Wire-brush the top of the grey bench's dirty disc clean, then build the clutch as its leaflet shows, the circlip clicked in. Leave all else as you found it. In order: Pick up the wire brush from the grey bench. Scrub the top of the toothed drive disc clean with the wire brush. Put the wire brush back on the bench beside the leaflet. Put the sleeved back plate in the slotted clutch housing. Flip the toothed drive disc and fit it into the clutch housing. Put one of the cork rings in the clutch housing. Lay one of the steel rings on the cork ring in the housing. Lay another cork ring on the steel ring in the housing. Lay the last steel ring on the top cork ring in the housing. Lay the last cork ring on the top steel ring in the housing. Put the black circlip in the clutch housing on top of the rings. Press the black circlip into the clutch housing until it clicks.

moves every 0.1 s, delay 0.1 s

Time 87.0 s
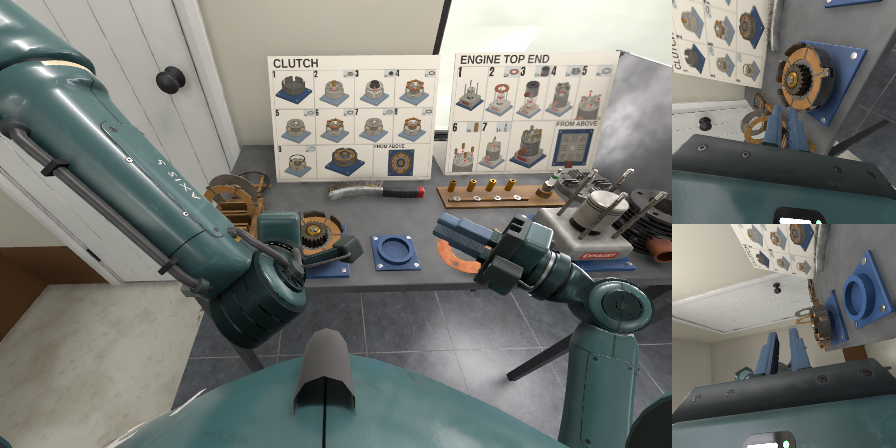C546 R542574323422500562501600501016e567615228 L479578326496564577502577436007e420494292

L466484528474501499500
L466490532475500499500
L466494535475500499500
L467497536476501499500
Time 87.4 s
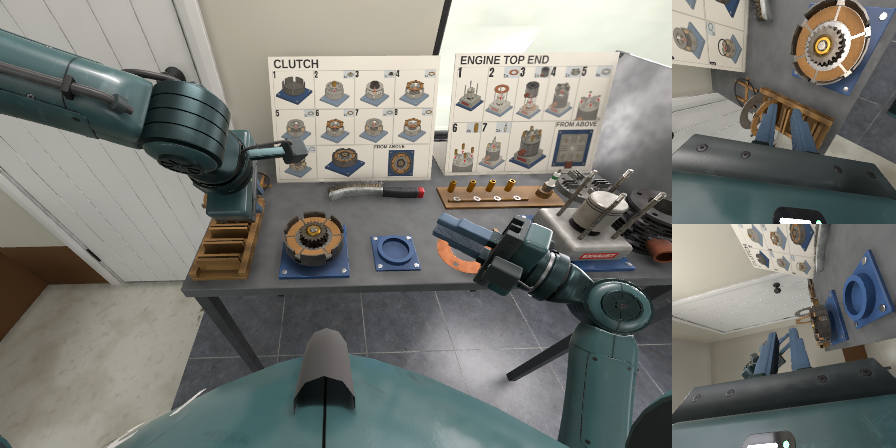C546 R542574323422500562501600501016e567615228 L466572337498586551503551414020e404494283

L467498536477501500500
L468499535477500500500
L471499534479500499500
L476502531484501499500
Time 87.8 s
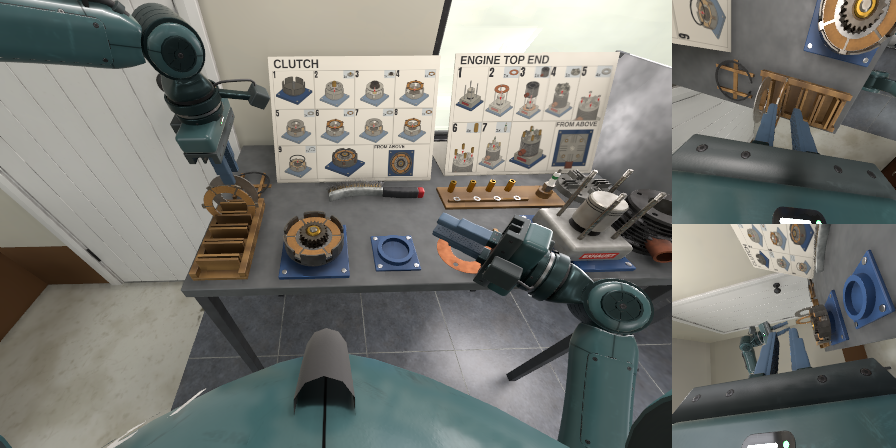C546 R542574323422500562501600501016e567615228 L451571352499599516503516401020e403503289

L486509526491501500500
L494513519e516511514
L498509511500500501500
L500503505
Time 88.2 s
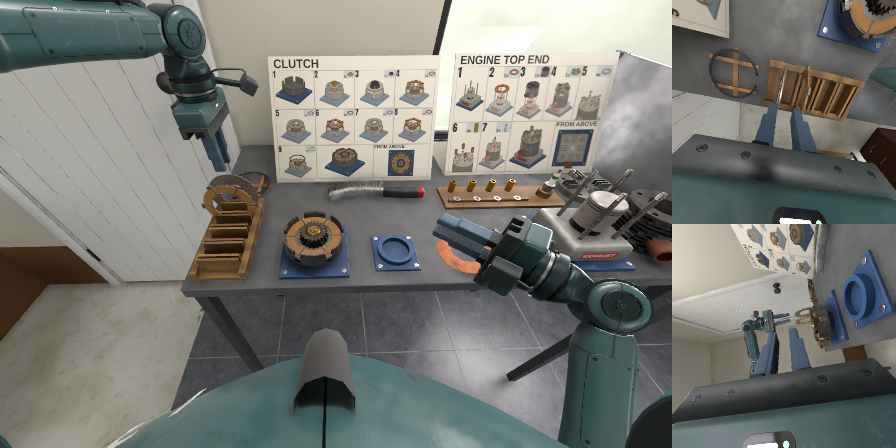C546 R542574323422500562501600501016e567615228 L444574364500600499502499400020e411510297

L500501502
hold
hold
hold
L499504500
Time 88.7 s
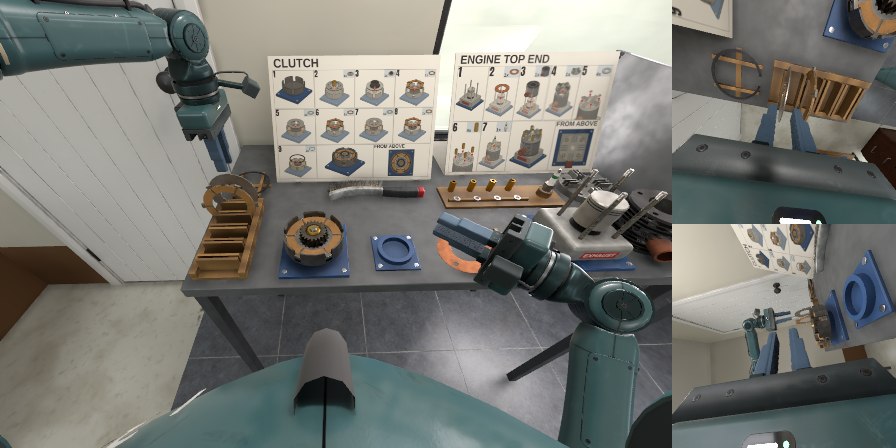C546 R542574323422500562501600501016e567615228 L444575365500600500502500400020e412511298

L499509500
L499514500
L500516500
L500515500
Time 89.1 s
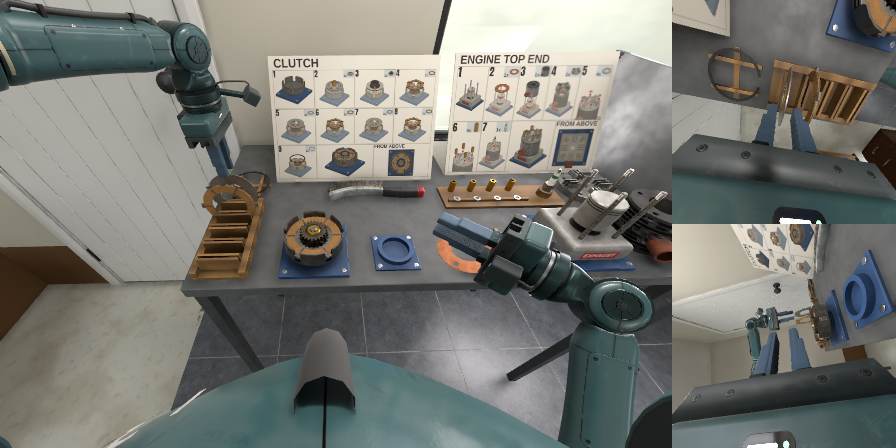C546 R542574323422500562501600501016e567615228 L444579365500600500503500400020e411513299

L500511500500500500480
hold
hold
L500500500
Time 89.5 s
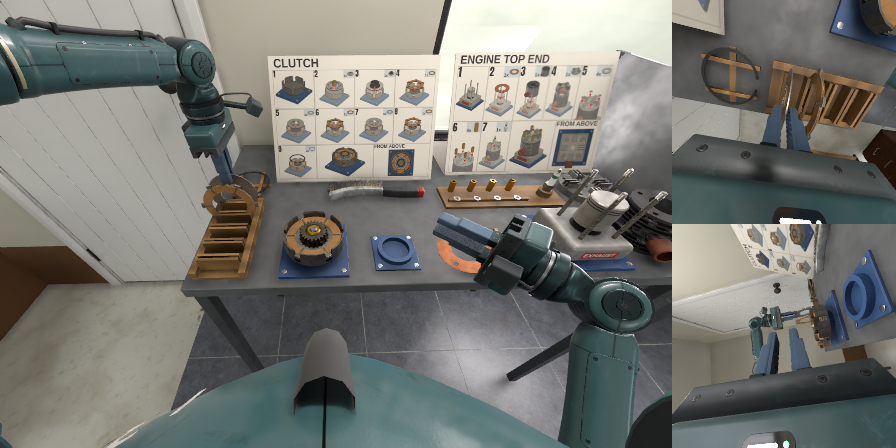C546 R542574323422500562501600501016e567615228 L444583365500600500503500400004e411515299

L500499500
L500492500
L501482500e502490498
L505468501e506484497
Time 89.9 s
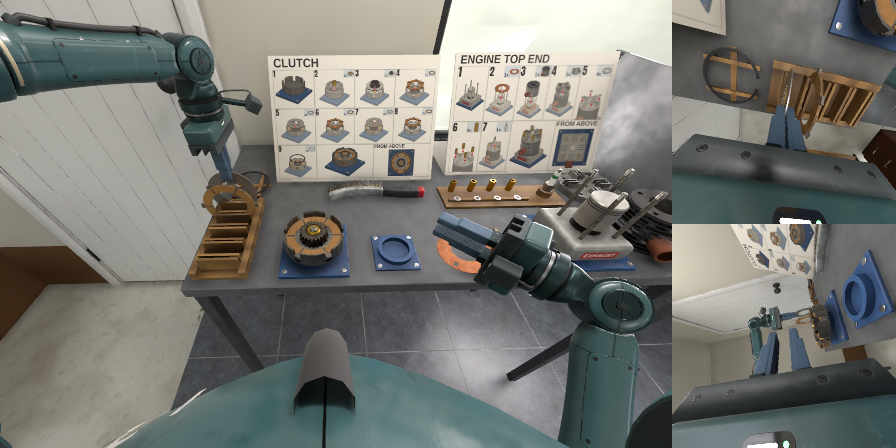C546 R542574323422500562501600501016e567615228 L444581365500600500503500400001e411514299

L513459501501500500500e510482497
L529465501503500500500e517484500
L544476501505500500500e524485504
L551483499507500500500
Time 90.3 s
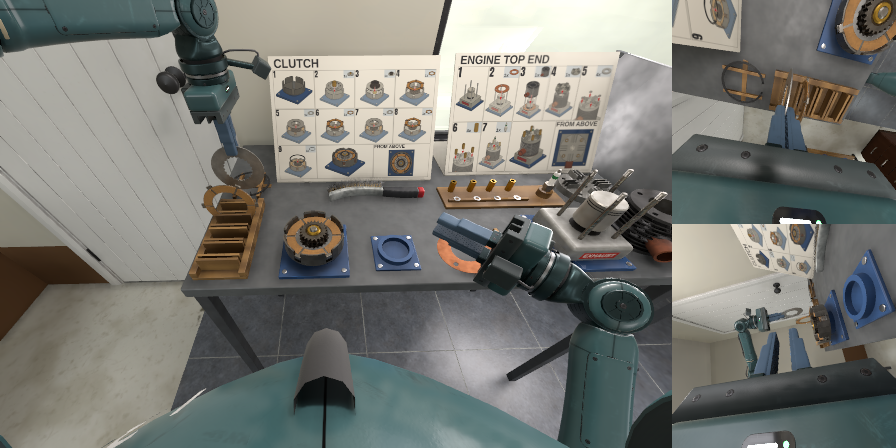C546 R542574323422500562501600501016e567615228 L456565365500600504503504400001e418506299

L551487495511500500500
L543494486519500501500
L535499478525500501500e496469479
L527502472528500500500
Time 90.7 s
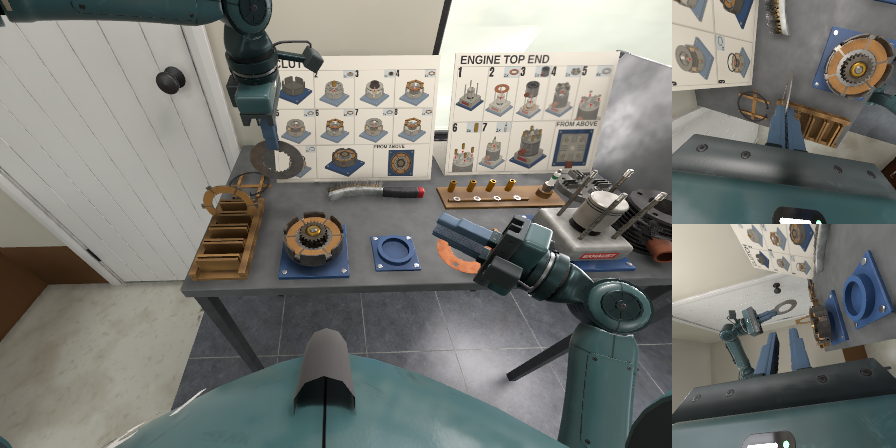C546 R542574323422500562501600501016e567615228 L475562360498595531502531405001e421496294

L520505469529500500500e500472478
L516508467529500501500e505481485
L515510467529500501500e517487494
L514514467529500500500
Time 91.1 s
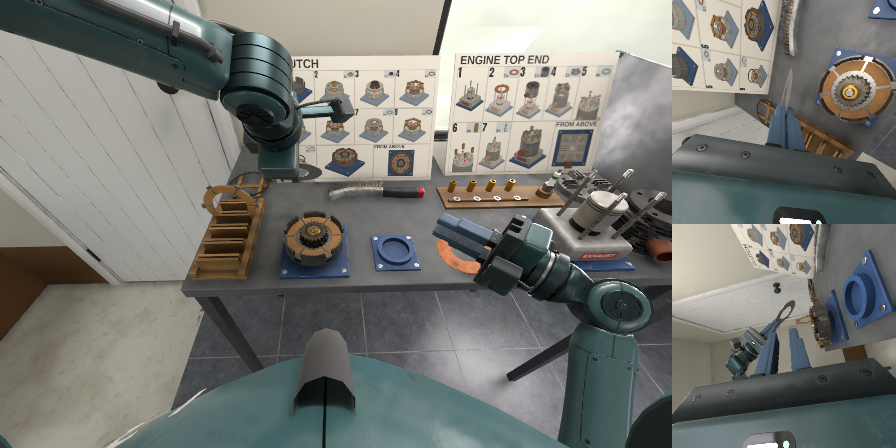C546 R542574323422500562501600501016e567615228 L482564348497576565501565424001e422488288

L514519467529500500500
L513526468528500500500
L512530471526500499500
L510527476521500499500
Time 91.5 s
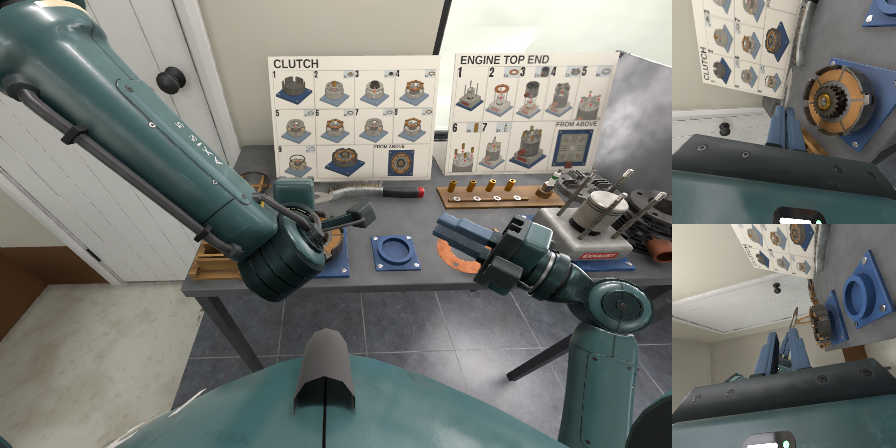C546 R542574323422500562501600501016e567615228 L488576332497537593500593463001e450495297

L507521482516500499500
L503512490510500500500
L501505495504500500500
hold
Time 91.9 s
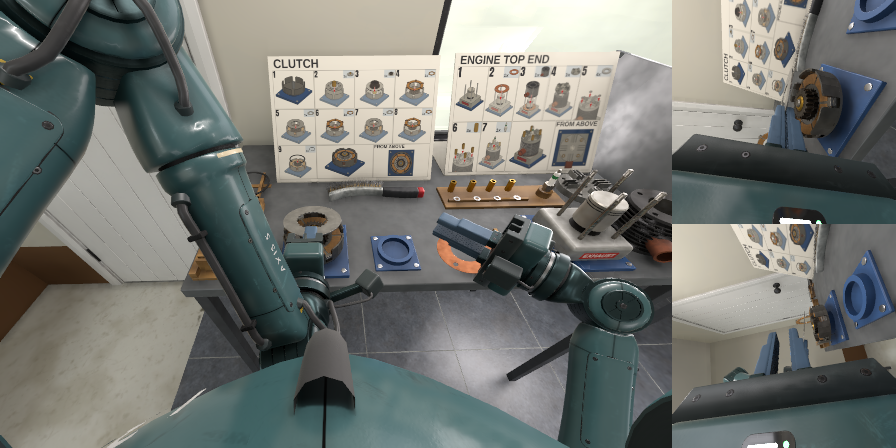C546 R542574323422500562501600501016e567615228 L491582327498522598500598478001e464507301

L500501500
hold
hold
L499504501502500500500
L499508502e502514505
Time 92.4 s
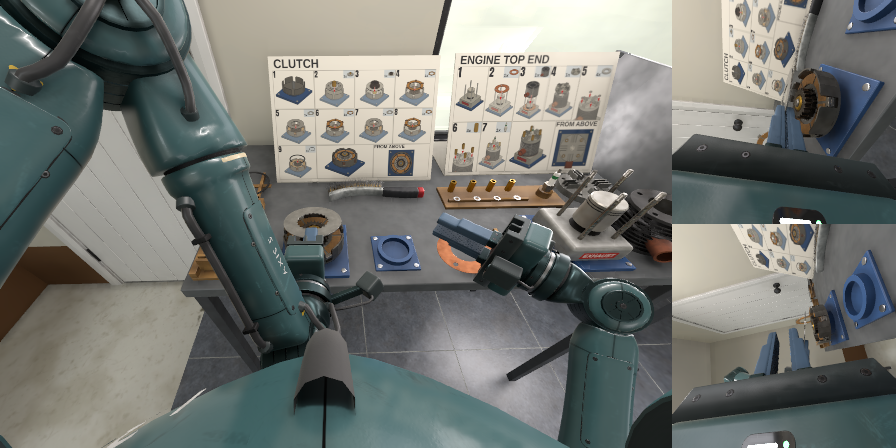C546 R542574323422500562501600501016e567615228 L491583327497521598501598479001e465508301

L500510502501500501500e498516507
L500509502501500501500e497515506
L500508501501500500500e496514506
L500508500e495513506
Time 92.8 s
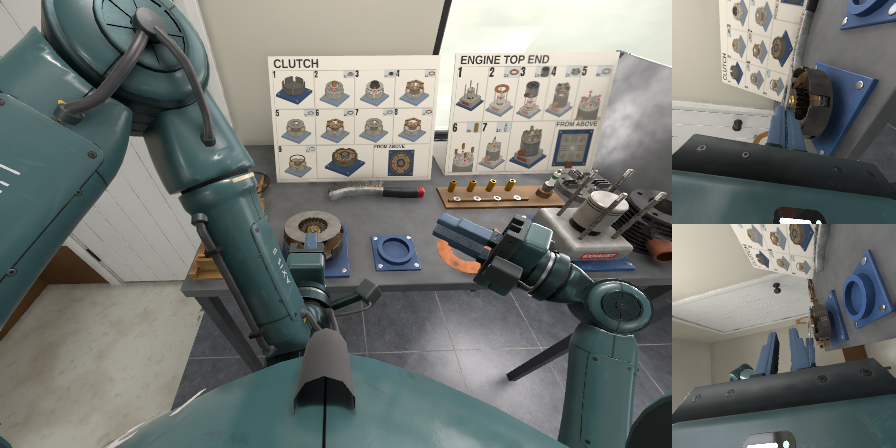C546 R542574323422500562501600501016e567615228 L490587328497519598500598481001e464515305

L500507500e495512505
L500506500e496510504
Le498506502
hold
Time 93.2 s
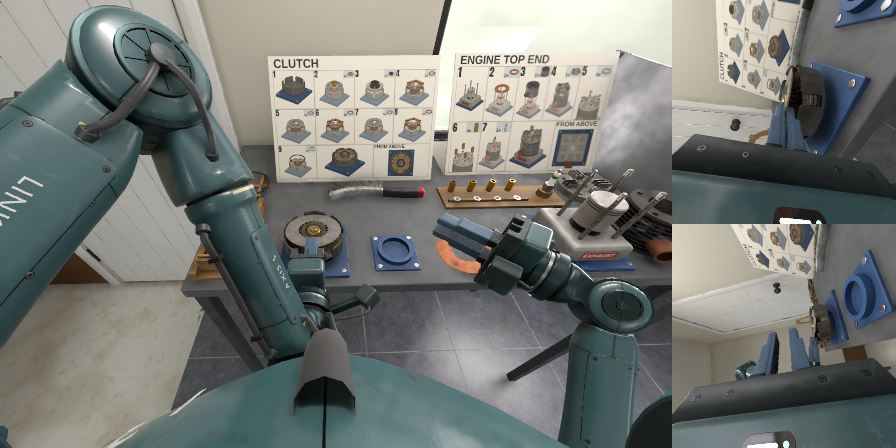C546 R542574323422500562501600501016e567615228 L490590328497519598500598481001e462519306

hold
L500500500500500500510
L500500500500500500507
hold
hold
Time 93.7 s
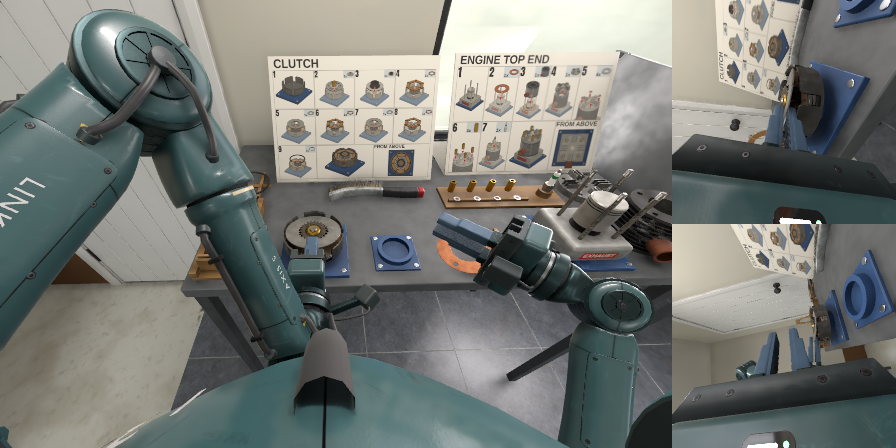C546 R542574323422500562501600501016e567615228 L490590328497519598500598481006e462519306

L500500497
L500498493
L500497489499500500500
L500496488498500500500
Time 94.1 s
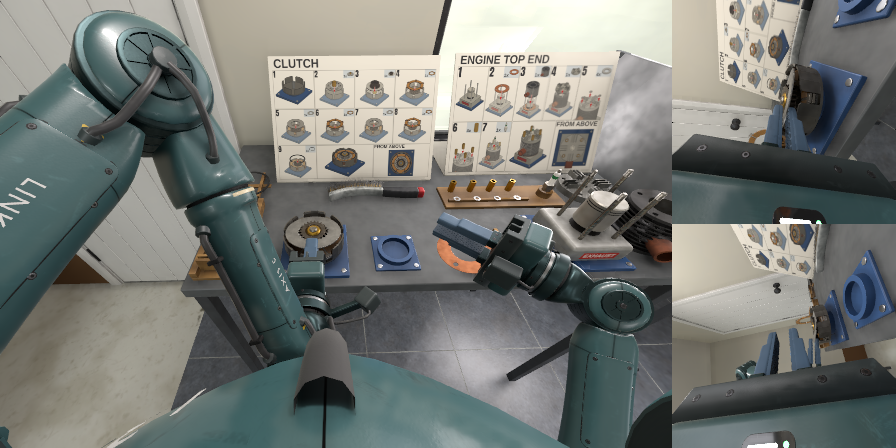C546 R542574323422500562501600501016e567615228 L490589326497519598500598481007e463520306

L498494489492500500500
L495490492483500500500
L486484500476500500500
L474477510472499500500
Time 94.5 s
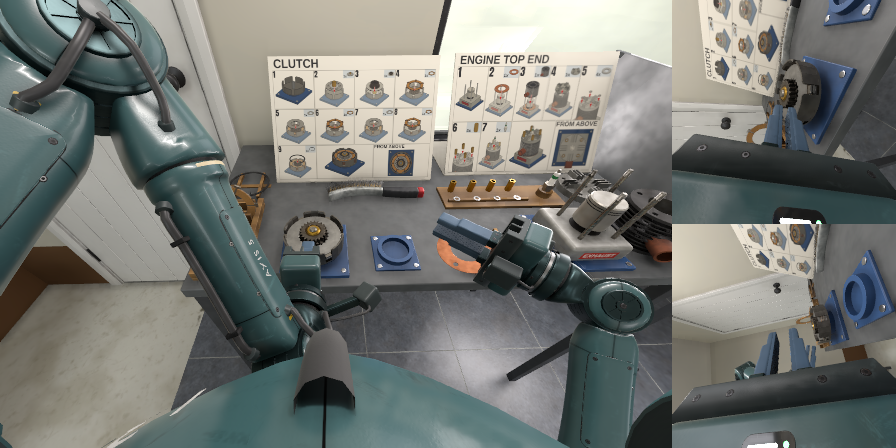C546 R542574323422500562501600501016e567615228 L487585322497542591500591458006e448509305

L466474518471499499514e402452462
L463475521470500499500
L462479523469501499500
L461485526469500498500
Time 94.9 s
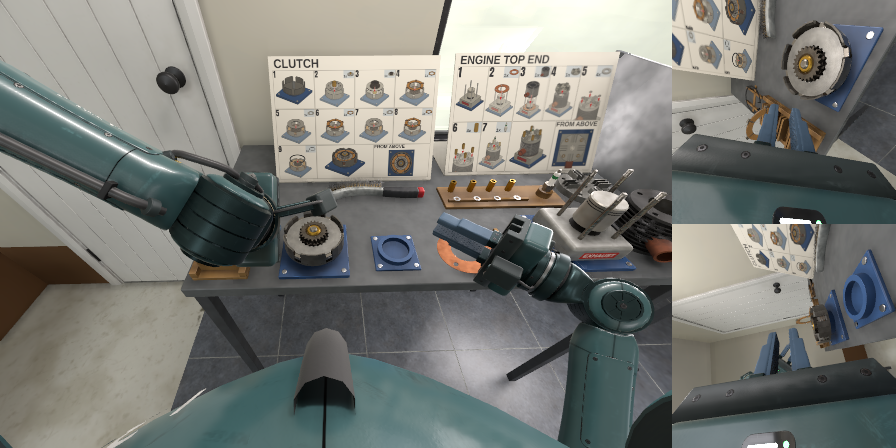C546 R542574323422500562501600501016e567615228 L471574331497578563502563422020e409494287

L460490529470500498500
L460494530471501499500
L461497529471501500500
L462498528472500500500
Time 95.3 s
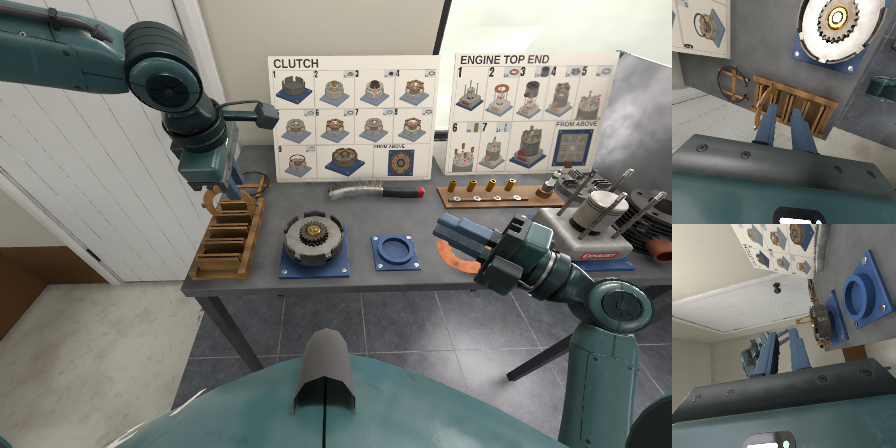C546 R542574323422500562501600501016e567615228 L454571344499597523503523403020e399501284

L470501527477500499500
L483509524487501499500
L493513518495501500500
L498509511
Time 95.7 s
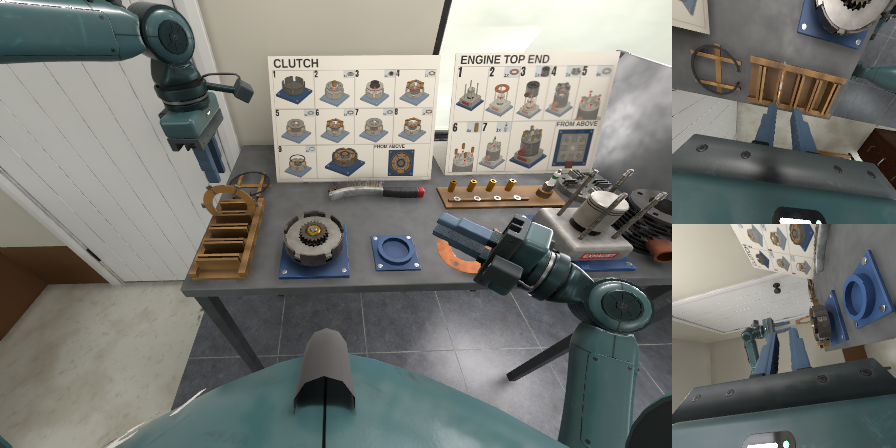C546 R542574323422500562501600501016e567615228 L445574354501600499503499400020e404508292

L499504505
hold
hold
hold
L500504500
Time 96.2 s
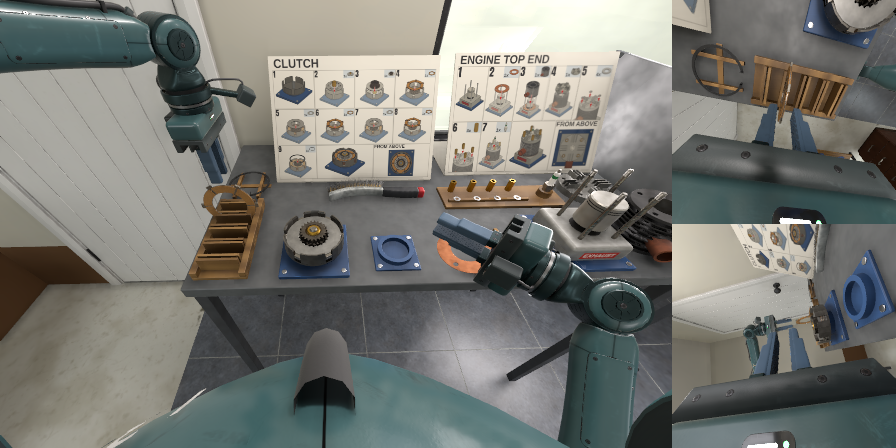C546 R542574323422500562501600501016e567615228 L445575355500600500503500400020e405509293

L500508500e501500501
L500513500e501502502
L501516500e500505502
L500515500
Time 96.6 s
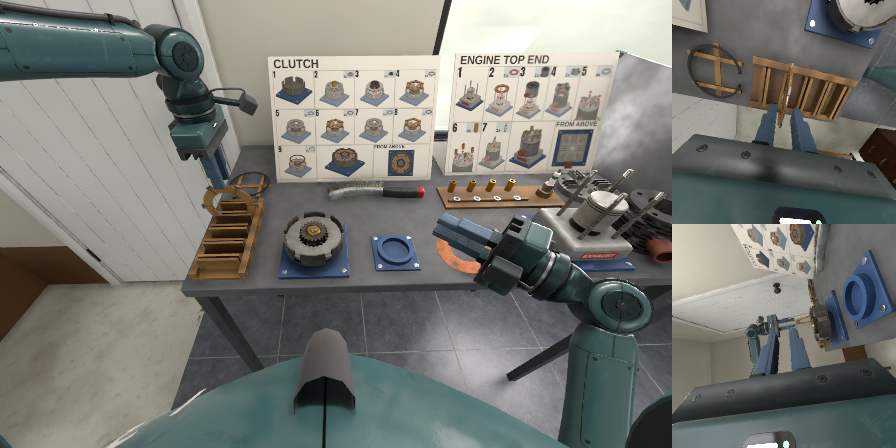C546 R542574323422500562501600501016e567615228 L445579355500600500503500400020e405509294

L500510500500500500480
L500505500
hold
hold
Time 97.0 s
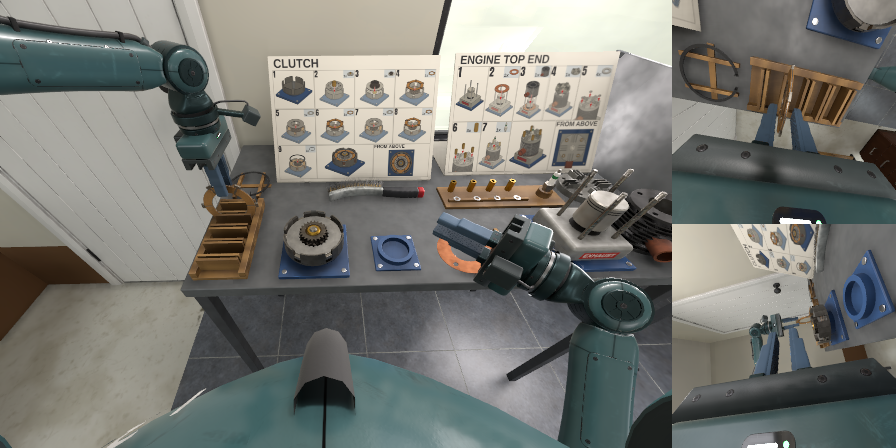C546 R542574323422500562501600501016e567615228 L445583355500600500503500400020e405511294

hold
hold
hold
hold
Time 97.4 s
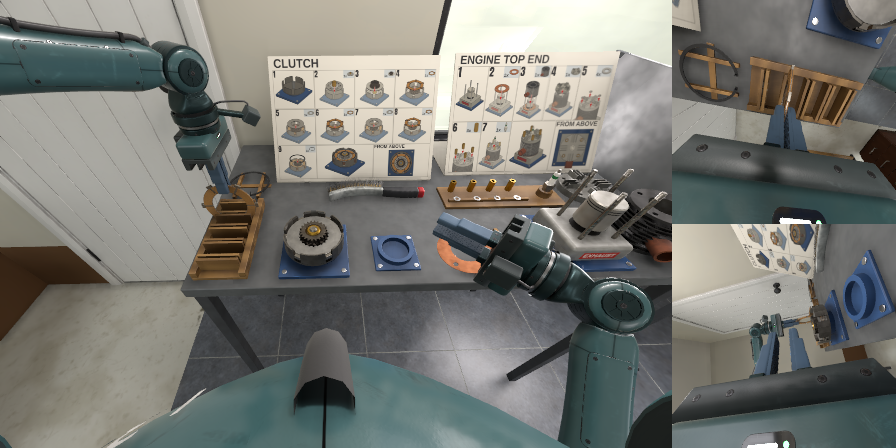C546 R542574323422500562501600501016e567615228 L445583355500600500503500400003e405511294

L500499500
L500492500
L501482500
L505469500
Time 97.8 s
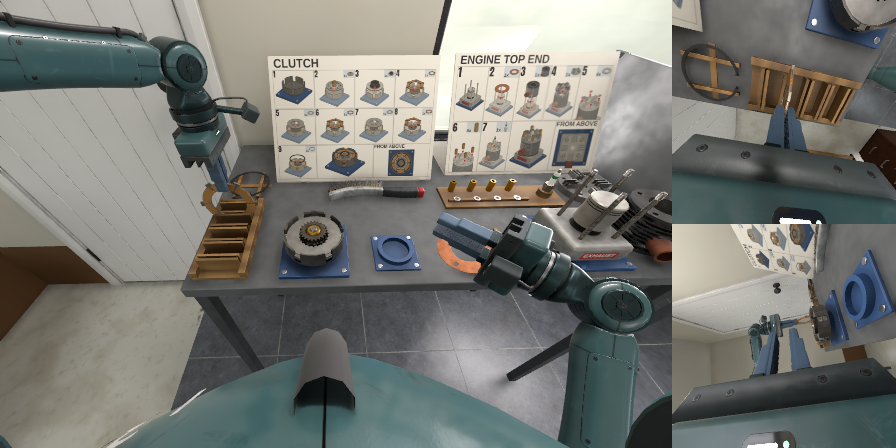C546 R542574323422500562501600501016e567615228 L445580355500600500503500400003e405511294

L512460501501500500500e510481497
L528465502503500500500
L543476501505500501500
L550484499508500501500e525485504
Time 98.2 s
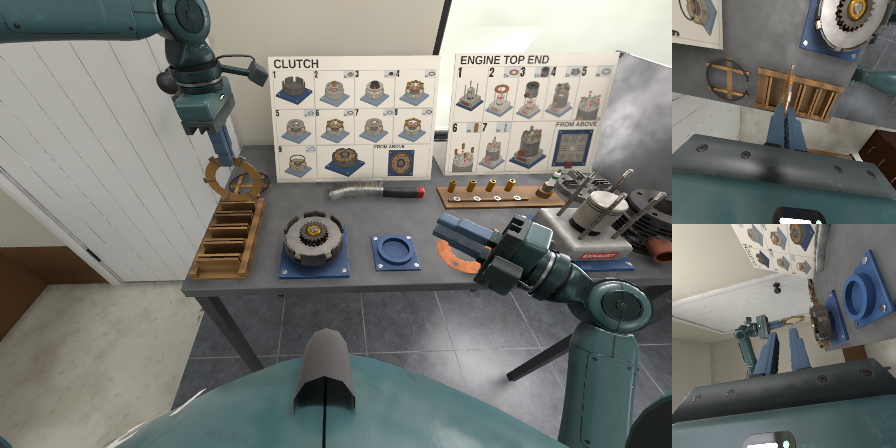C546 R542574323422500562501600501016e567615228 L454566356500600503503503400003e409504293

L550488496512500500500e521482499
L544494489520500500500e511478491
L535500484527500500500e505474484
L526503480529500500500
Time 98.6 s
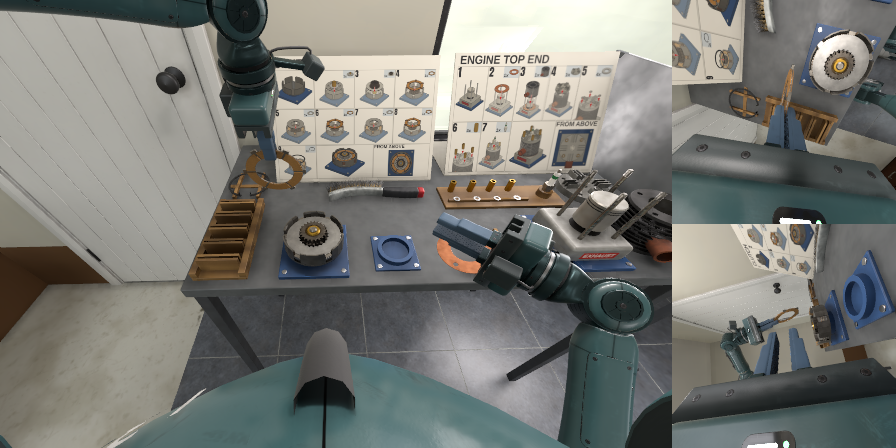C546 R542574323422500562501600501016e567615228 L474562352498596528503528404003e418496293

L520505478529500500500
L516508476529500501500
L514510476529500501500
L513515477529500501500
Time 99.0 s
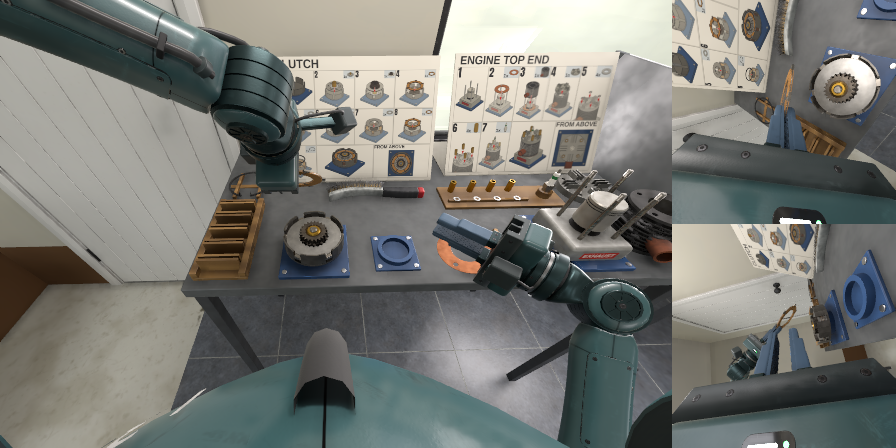C546 R542574323422500562501600501016e567615228 L483565343497574567501567426003e423485285

L513520477529500500500
L513527477528500499500
L511532478527500499500
L509528482522500499500e559554528
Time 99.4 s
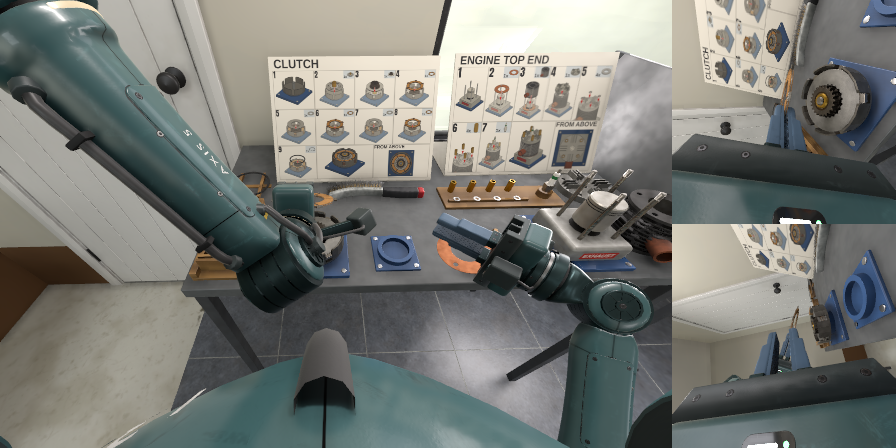C546 R542574323422500562501600501016e567615228 L488575332497540592500592460003e446489293

L507520487516500499500e536550520
L503511492510500500500e519532511
L501505496505500500500
hold
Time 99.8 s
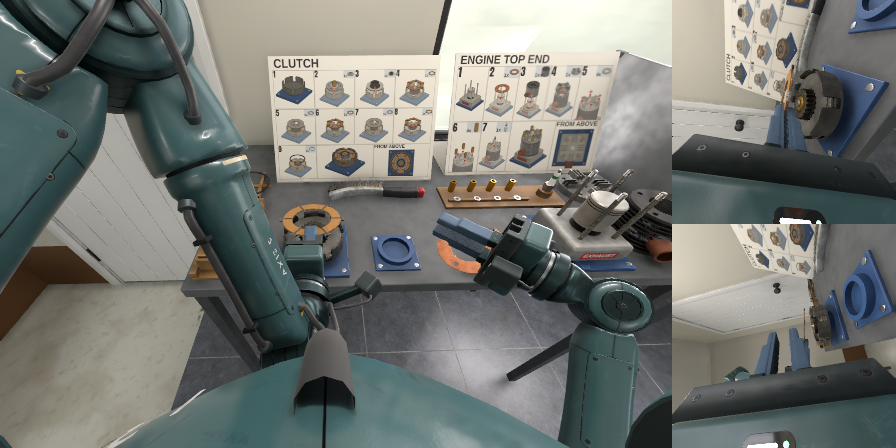C546 R542574323422500562501600501016e567615228 L490583327498519598500598481003e465508302

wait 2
L500500500
hold
L501504500501499501500e501507503
L501508499e501514505
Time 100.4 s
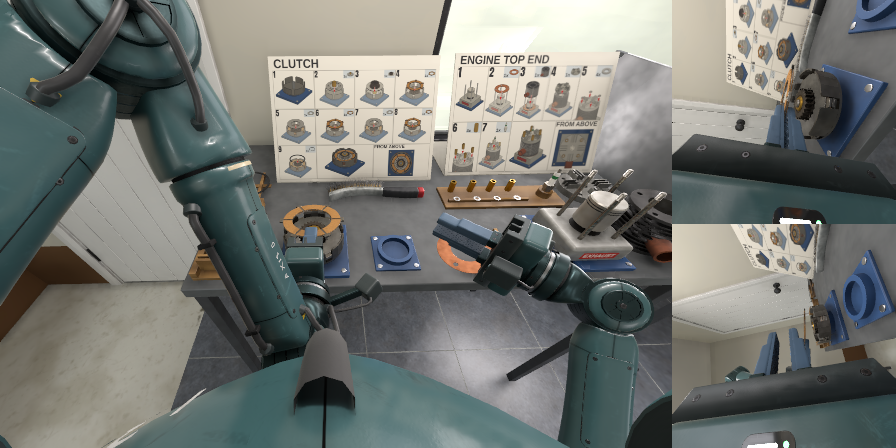C546 R542574323422500562501600501016e567615228 L490583327497518598501598482003e465509302

L501509499e499515506
L500508500501500500500e497514506
L500507501
L500508500
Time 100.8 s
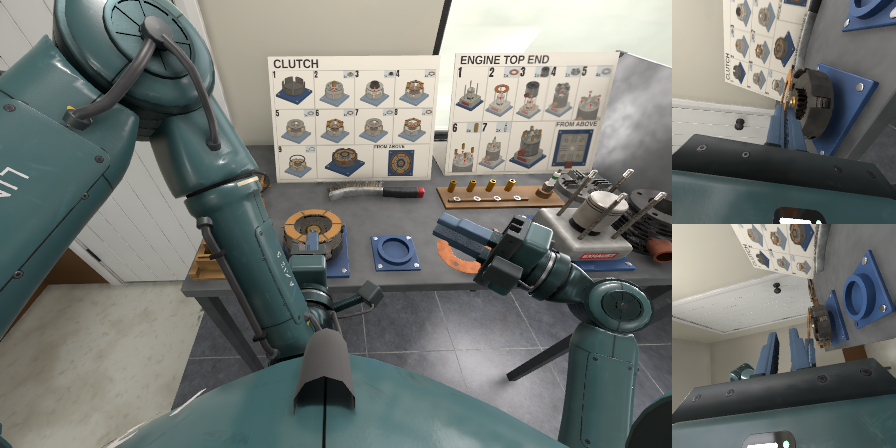C546 R542574323422500562501600501016e567615228 L491587327496517598500599483003e465516305

L500507499e499508503
L500505500e495510504
Le496505503
hold
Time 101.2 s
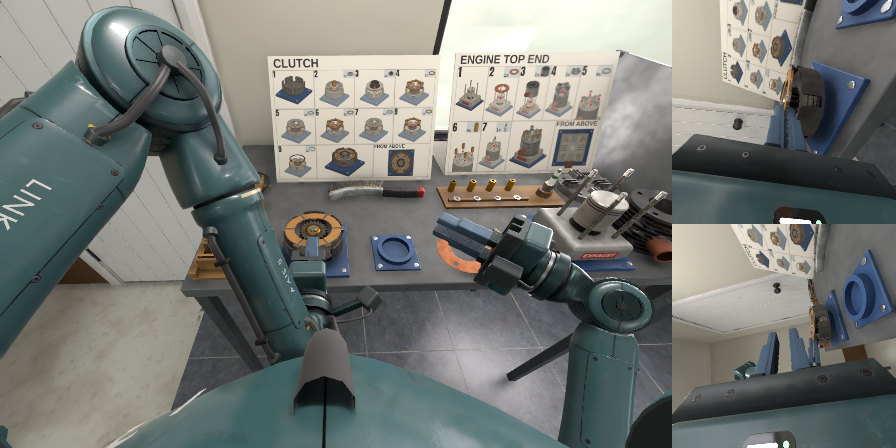C546 R542574323422500562501600501016e567615228 L491590327496517598500599483003e464520306

hold
hold
L500500500500500500510
L500500500500500500506
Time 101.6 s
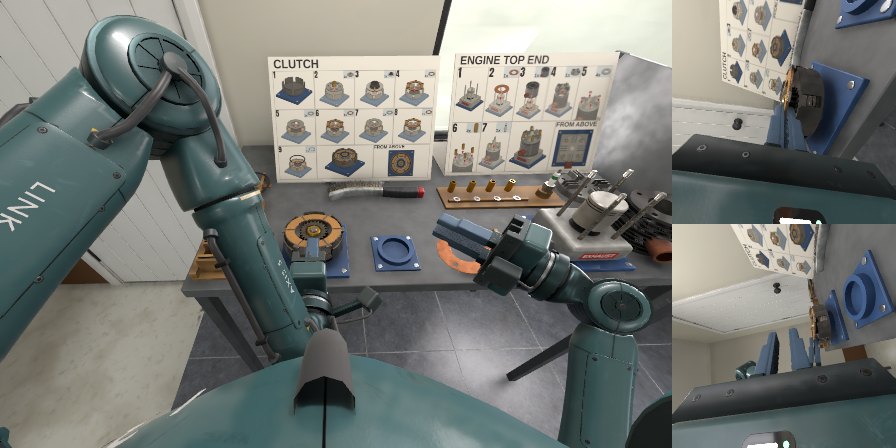C546 R542574323422500562501600501016e567615227 L491590327496517598500599483003e464520306

hold
hold
L500500499
L500499496
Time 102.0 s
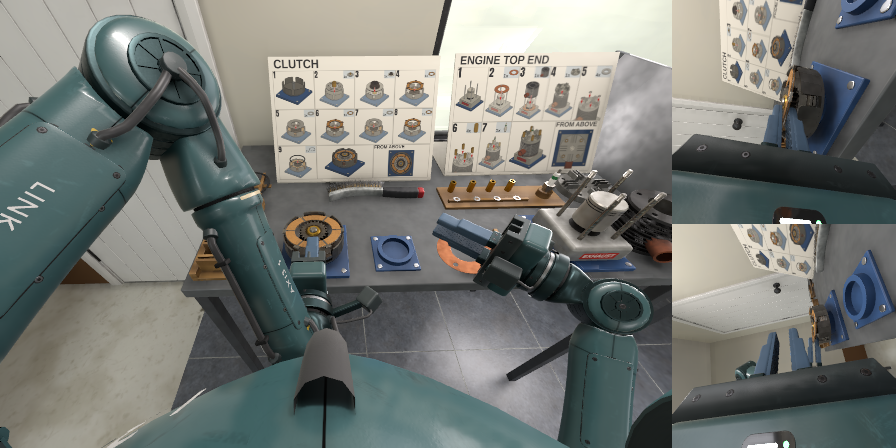C546 R542574323422500562501600501016e567615227 L491590327496517599500599483007e464520306

L500498492
L501498489499500500500
L500497488497500500500
L498493489489500500500
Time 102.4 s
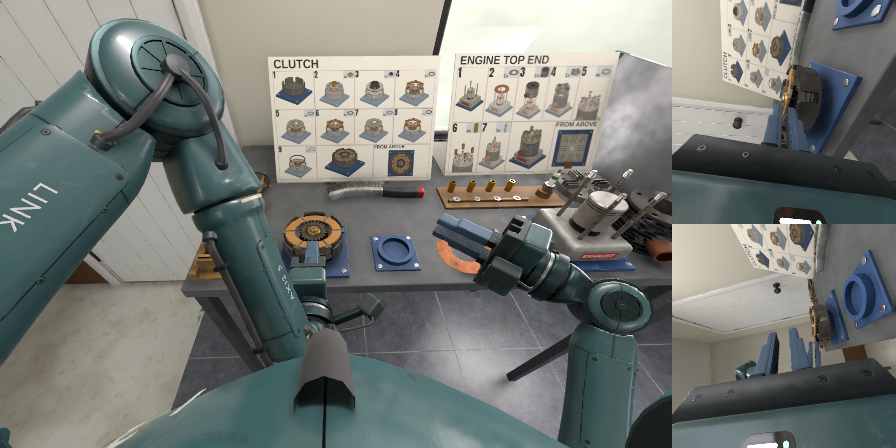C546 R542574323422500562501600501016e567615227 L491589323496519598500598481007e464520306

L494488493481499500500
L482482504475499500500e434452490
L472477514472500499500e409446476
L466475519472498497500e402457464
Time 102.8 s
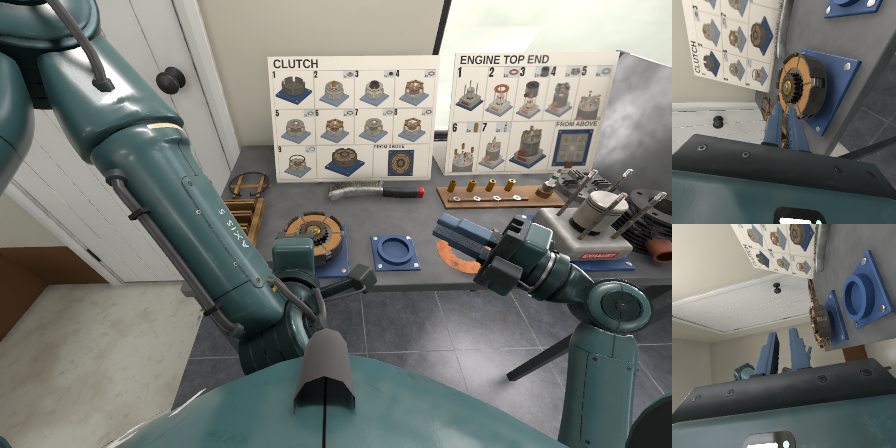C546 R542574323422500562501600501016e567615228 L483581324495552585501585448007e437502301

L466478522473494494538e415475460
L469485527476487491500
L471493531480481490500
L474501533484476489500
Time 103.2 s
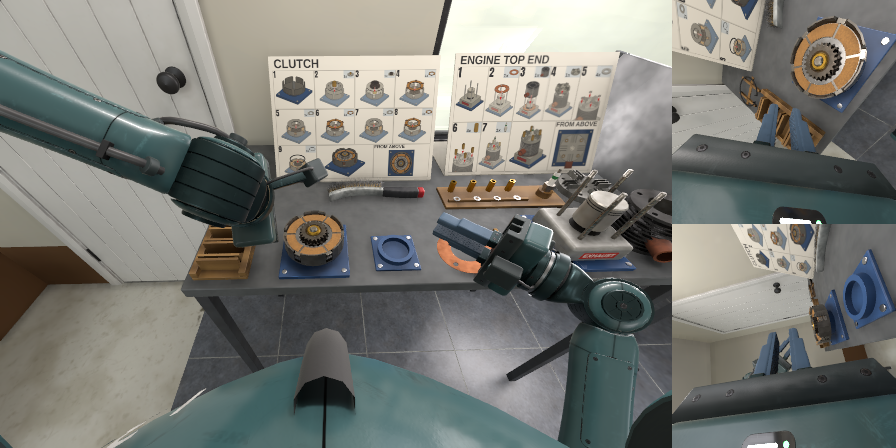C546 R542574323422500562501600501016e567615228 L471574333492578563518563424022e413496290

L477507532487473489500
L479509531489471490500
L480509531490471490500e504512510
L481508531490472490500
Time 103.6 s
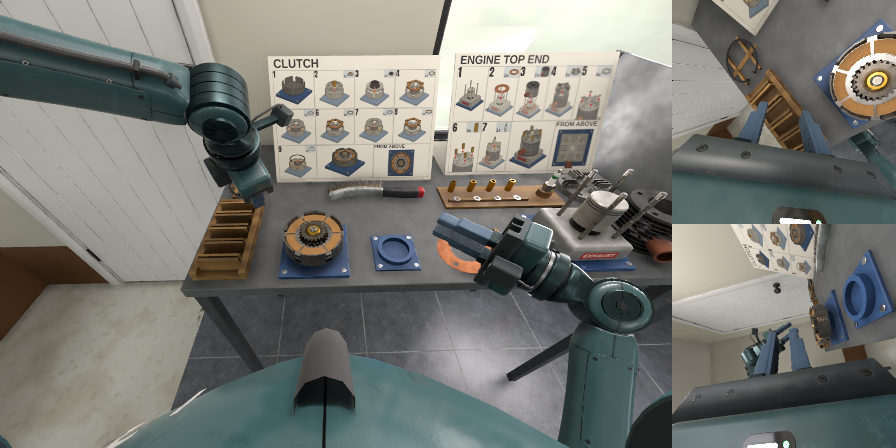C546 R542574323422500562501600501016e567615228 L460577349485591538563539433045e408503292

L481508532490472490500
L481508532490472490500
L482508532491471490500
L483507532491471490500
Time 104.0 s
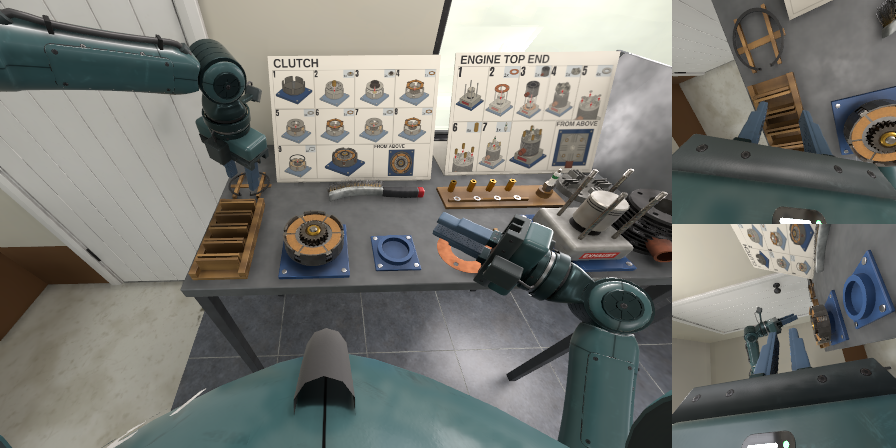C546 R542574323422500562501600501016e567615228 L452580361487597519588520458045e410509296

L483509532491472490500
L484514531491475491500
L486519528493479493500
L492522520497487496500e522523513
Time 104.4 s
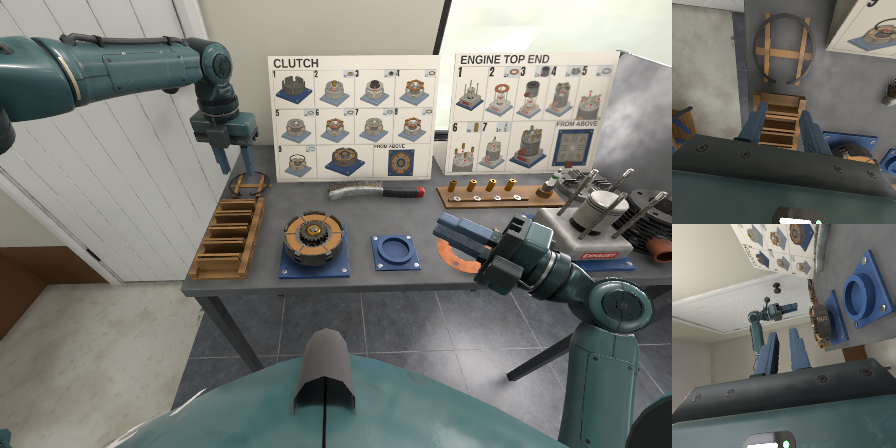C546 R542574323422500562501600501016e567615228 L445587376499600500600501498045e421524306

L497523511e514515508
L499515505
L499507503501500500500
L499502501500500500500
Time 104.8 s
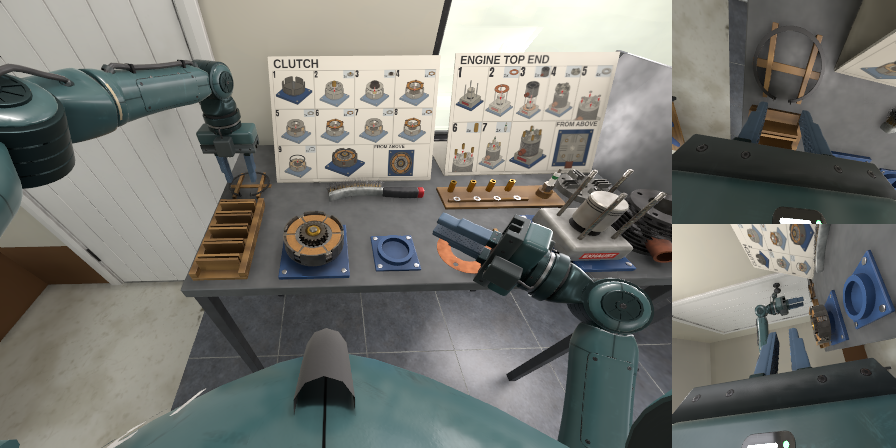C546 R542574323422500562501600501016e567615228 L444594379500600500600500502045e425528308

hold
hold
hold
L499506500
L498513499
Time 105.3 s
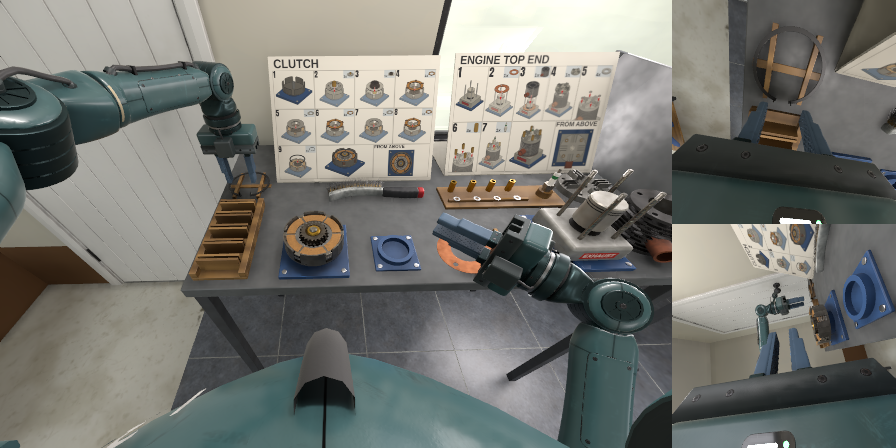C546 R542574323422500562501600501016e567615228 L444594379500600500600500502045e425529308

L498516499500499500500
L499515500
L500515500
L500512500500500500460
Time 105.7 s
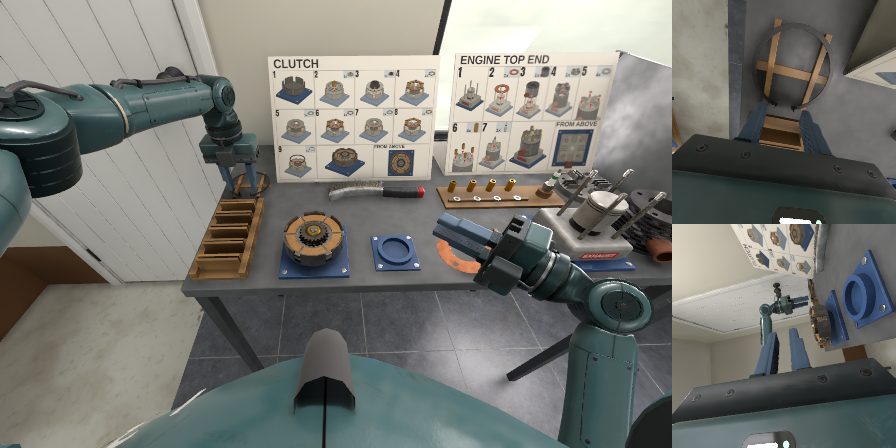C546 R542574323422500562501600501016e567615228 L443600379500600500600500503045e425532308

L500507500500500500460
L500502500500500500460
L500499500500500500464
L500499500
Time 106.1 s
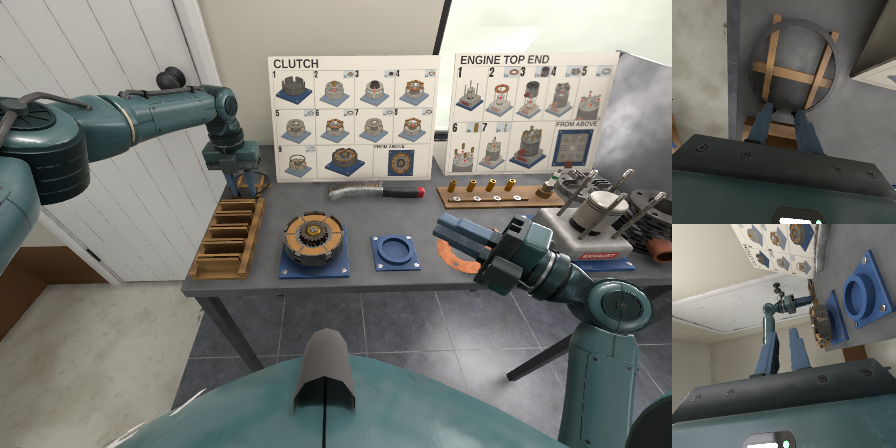C546 R542574323422500562501600501016e567615228 L443604379500600500600500503031e425534308

hold
L500499500
L500492500
L500482500
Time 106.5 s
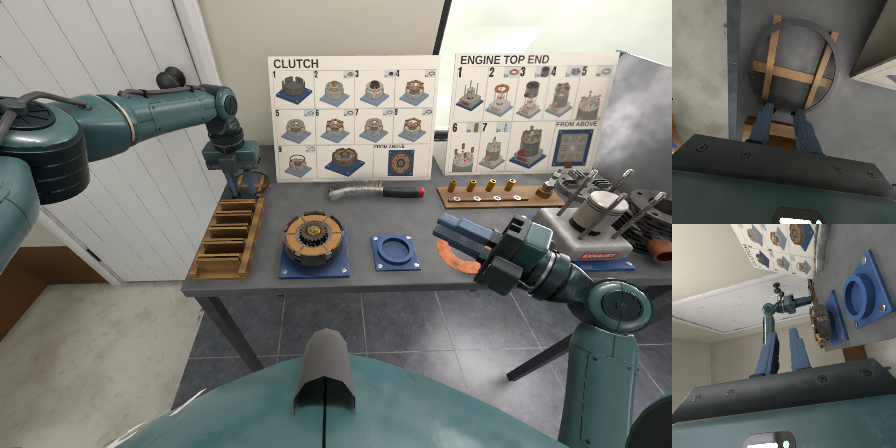C546 R542574323422500562501600501016e567615228 L443603379500600499600500503030e425534308

L501469499
L504461495e496475496
L514465483
L526475469
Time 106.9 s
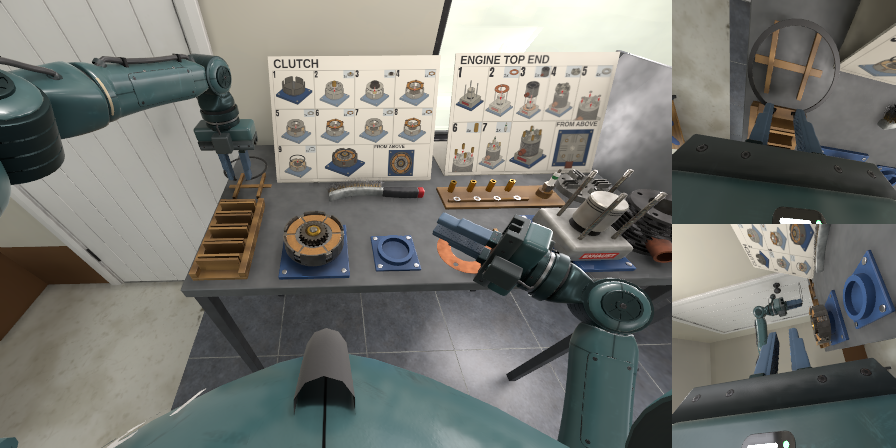C546 R542574323422500562501600501016e567615228 L446588376500600500600500504030e421523306

L534488460
L538497455e487480489
L540501453e494481491
L539501453e499484494
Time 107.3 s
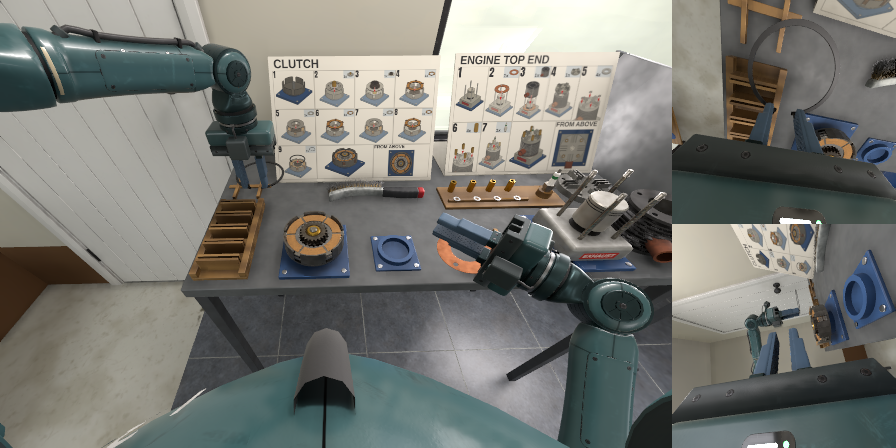C546 R542574323422500562501600501016e567615228 L460585359500600500600500503030e416516302

L539501453e503487496
L540501453500501500500e508487498
L540501454e513488500
L537501457e515489501
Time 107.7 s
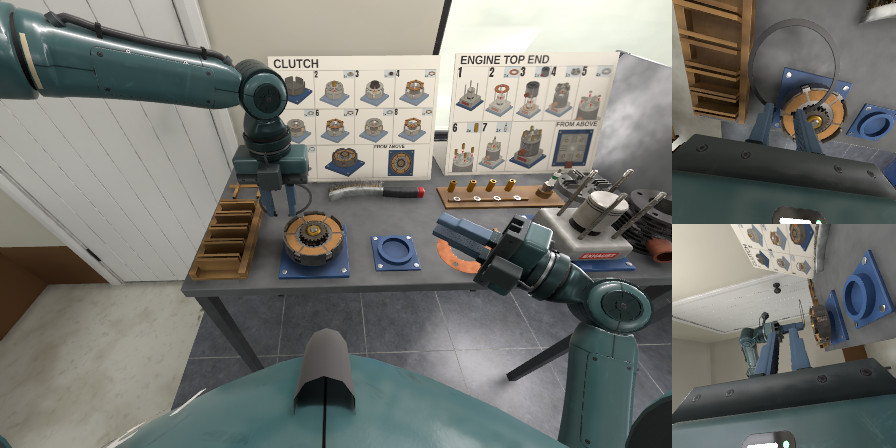C546 R542574323422500562501600501016e567615228 L478585339499600501600501503030e417509300

L529501465e514492501
L521500475e511495501
L511501486e507497500
L505500494
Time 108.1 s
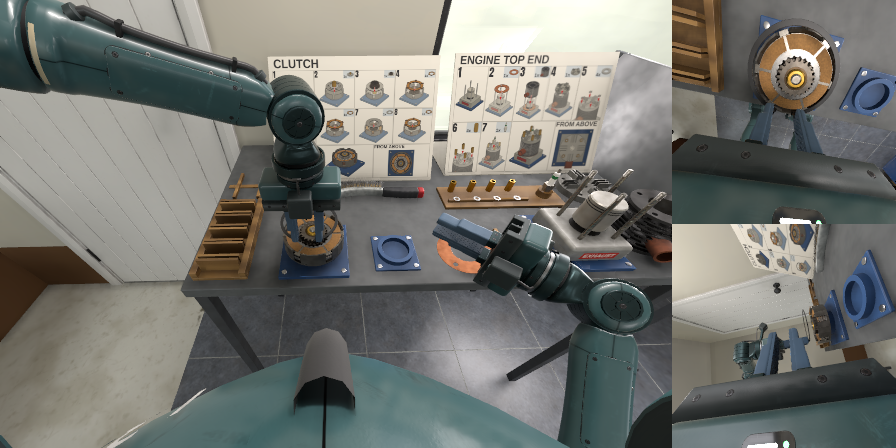C546 R542574323422500562501600501016e567615228 L489586325499600500600501503030e423505300

hold
hold
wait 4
L500501500
hold
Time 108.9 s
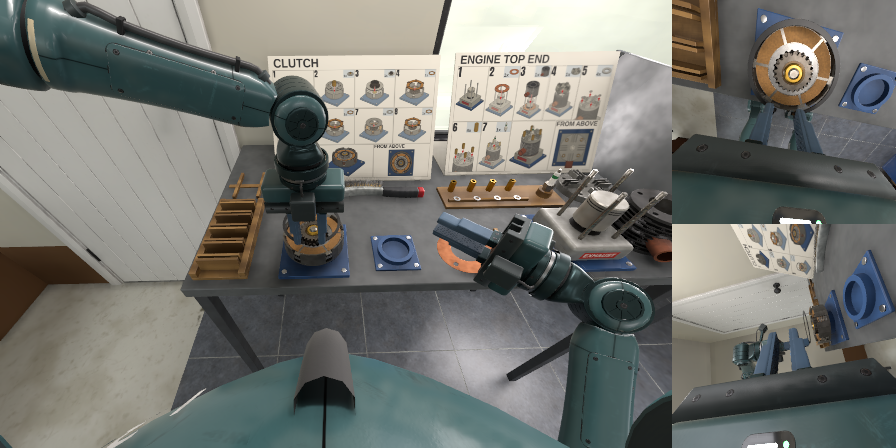C546 R542574323422500562501600501016e567615228 L490585324500600500600500503030e424505300

hold
hold
L501505501499499500500
L501510501
L501512500
